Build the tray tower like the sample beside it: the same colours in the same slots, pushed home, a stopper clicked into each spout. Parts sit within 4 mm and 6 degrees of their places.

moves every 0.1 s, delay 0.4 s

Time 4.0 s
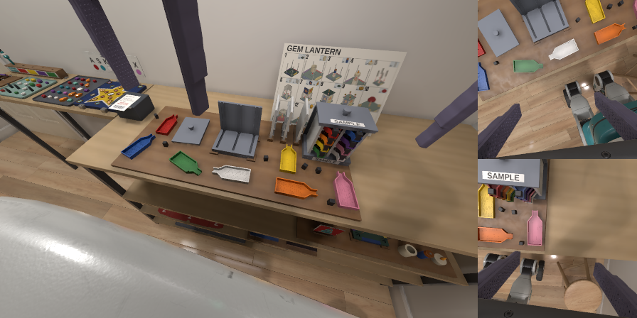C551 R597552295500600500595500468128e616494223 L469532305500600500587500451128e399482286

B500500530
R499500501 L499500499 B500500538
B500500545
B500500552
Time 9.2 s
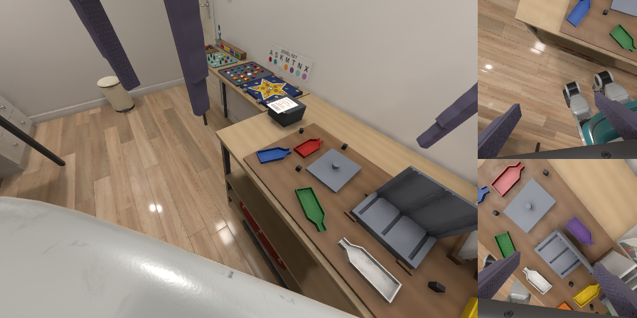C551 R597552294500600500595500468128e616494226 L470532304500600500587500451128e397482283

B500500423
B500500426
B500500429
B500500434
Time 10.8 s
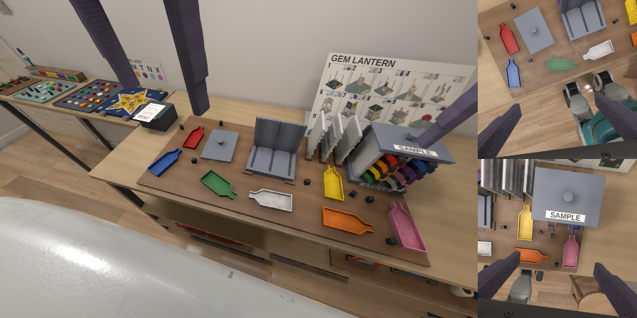C551 R597552294500600500595500468128e616494222 L470532304500600500587500451128e399482286

R491504514501500500460 L498513506500507500460
R482509529503500499460 L495528513500514500460
R475513542504499498460 L493541520500520500460
R471515549505499498460 L492549524500525500500e490525516
R469516552506499499460 L491553526500528500460e490527516
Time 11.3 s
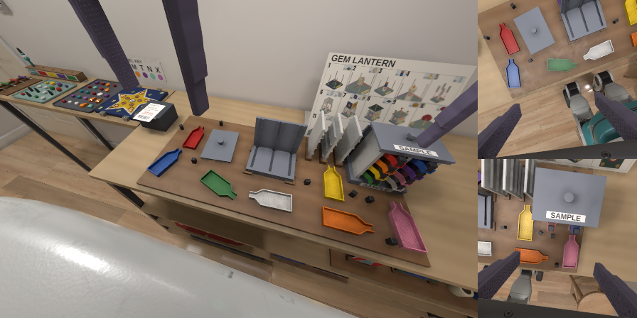C551 R597552295500600500595500468128e616494223 L470532304500600500587500451128e399482286

R468516552507499499460 L491554526500528500460e491528515
R469516552507499498475 L491555526501528500460e493528514
R469516552506499498500 L491555526501529500460e494527513
R469515553506499499500 L491554526500529500474e496526512
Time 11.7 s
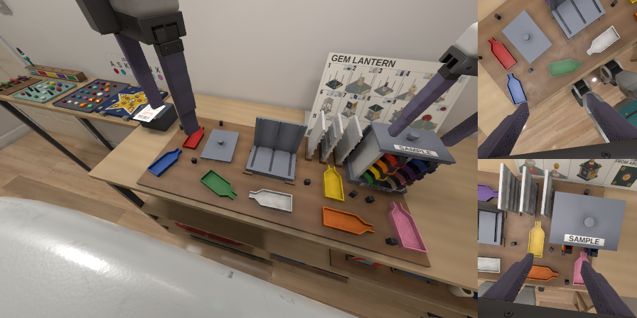C551 R587557311502600505595499469076e610492237 L467548312500600500569500428089e395491292

R470516550506500499500 L491554526500528500500e498524511
R478519537505500499500 L491553525501527500500e499523510
R488519522504500499500 L492550523501525499500e501520509
R496512510 L495541516501518499500
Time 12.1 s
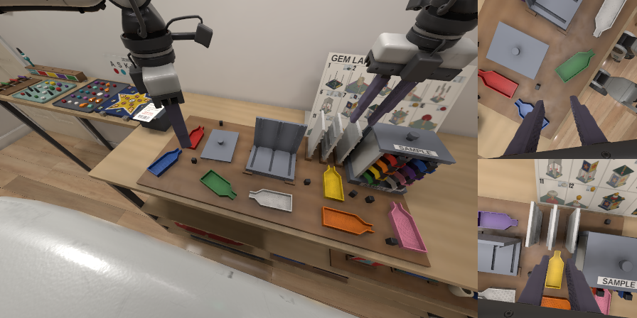C551 R574565334504599513596500471030e597494255 L463573324500600500532500405037e392503299

R499504503 L498530509501510500500
L499516504501504500500
hold
hold
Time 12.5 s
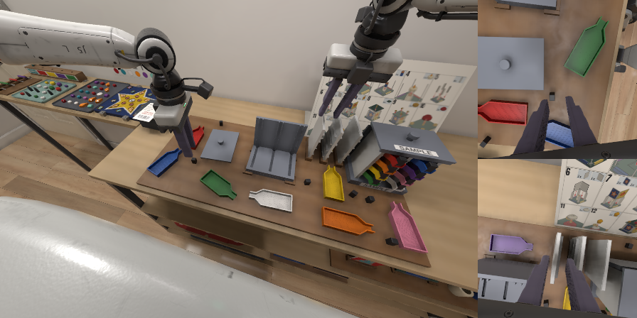C551 R564573350506598519596500471030e586500267 L459596334500600499492499400030e393513304

hold
hold
hold
R500507500 L500509499
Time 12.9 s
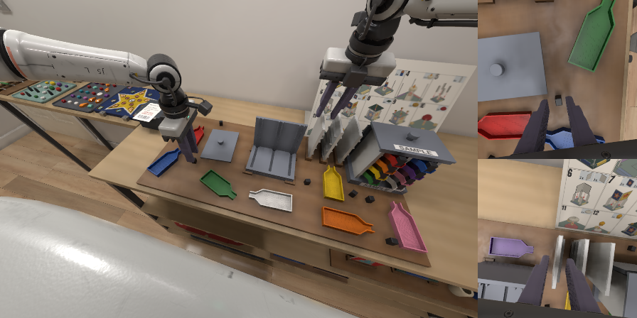C551 R564574351506598520596500471030e586500268 L459605337500600500483500402030e394516306

R501515500 L500517498
R501518500 L500513498
R500514500 L500504499
R500508500
hold
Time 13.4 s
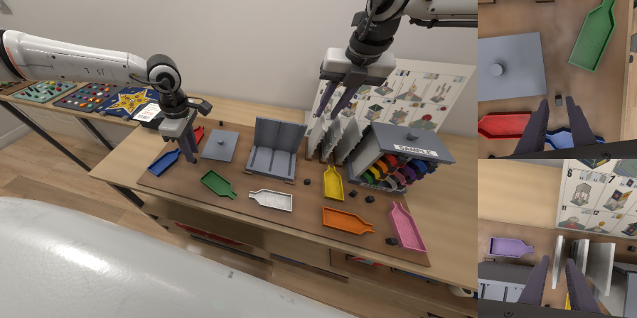C551 R564574351506598520596500471030e586501268 L459606337500600500483500401030e394517306

hold
hold
R500500500500500500470
hold
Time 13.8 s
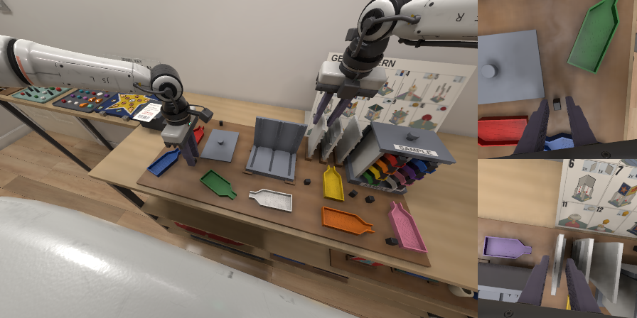C551 R564580351506598520596500471030e587503269 L459609336500600500483500401030e394518306

hold
hold
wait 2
R500497500
R500485500
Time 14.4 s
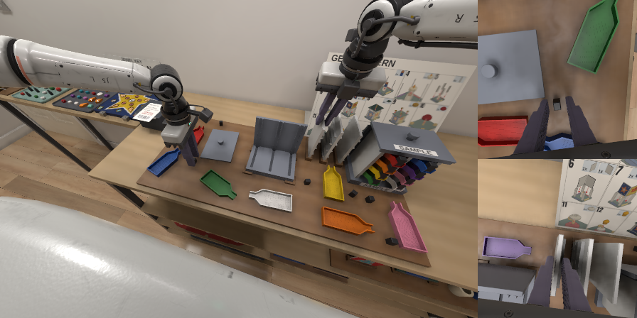C551 R564581351506598520596500471015e587503268 L459609336500600500483500401030e394518306

R500470500
R499456500
R499447500
R500441500e485480495
R497441499
